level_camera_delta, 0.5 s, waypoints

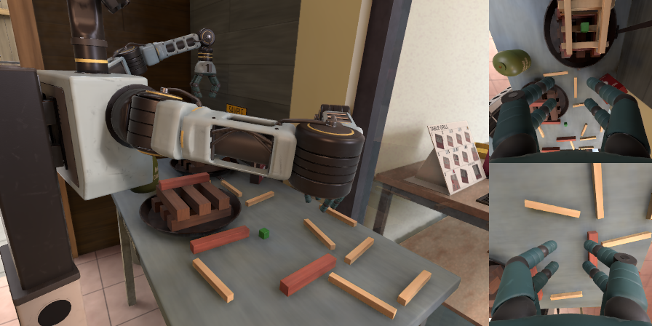R 220 319 649, 0 100 0, 51 0 -86, 38, tips 19 -27 131, 19 27 131, -19 27 131, -19 -27 131. L -162 102 1176, 0 100 0, 86 0 51, 45, tips 19 31 131, 19 -30 131, -19 -30 131, -19 31 131. Base. Camera 1321, 2 32 95, 100 -5 0

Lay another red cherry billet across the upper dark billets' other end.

R499499501500500500501t500500500i500500500m500500500r500500500 L499500501500500500499t500500500i500499501m500499501r500500500 B497571353
